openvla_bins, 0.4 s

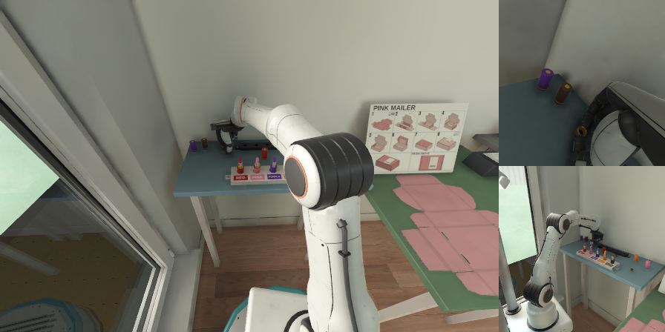R -122 -80 854, -12 74 66, -46 -63 62, 7, tips 24 46 155, 25 87 157, 9 62 105, -14 57 94, -30 55 85. Base. Camera 515, 0 -74 -67

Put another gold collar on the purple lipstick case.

128 128 128 128 128 128 11 128 127 127 128 128 128 128 128 125 128 128 125 128 128 126 128 128 128
